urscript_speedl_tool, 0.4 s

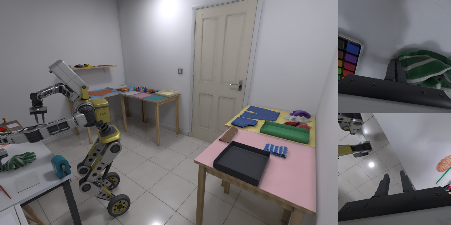R -1079 517 1265, -7 100 -5, -83 -8 -55, 30. L -1084 676 859, 0 100 0, 46 0 89, 4. Base. Camera 1429, -1 34 94, 100 2 0

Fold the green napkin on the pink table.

speedl(in_tool([0.000, 0.000, 0.000, 0.00, 0.00, 0.00]), a=5) # right
rq_move(186) # right
speedl(in_tool([-0.001, 0.001, -0.020, 0.00, 0.00, 0.00]), a=5) # left
rq_move(255) # left
set_base([0.000, 0.000, 0.000])
